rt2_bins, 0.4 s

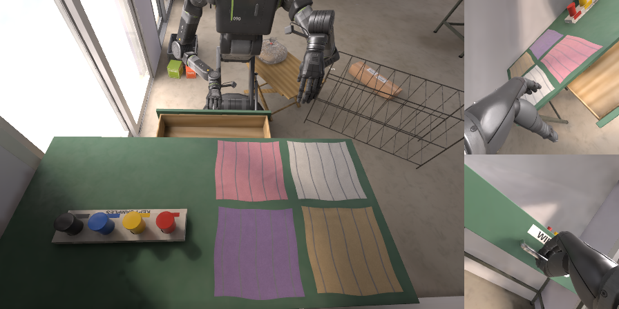R 464 -131 717, 76 0 -65, 65 1 76, 0, tips 15 44 123, 21 52 124, 5 47 123, -12 53 121, -28 59 109. L 576 181 987, 0 0 -100, -99 14 0, 96, tips 15 12 123, 21 -106 124, 4 -106 125, -13 -107 122, -28 -104 102. Base. Camera 1234 -128 1529, -55 7 -83, 3 100 6

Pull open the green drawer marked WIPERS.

0 124 128 128 128 128 128 255 128 128 129 128 128 128 128 127 127 128 128 128 128 128 128 128 128 128 128 128 128 0 128 128 128 128 128 128 128 128 128 128 128 128 128 128 128 128 128 128
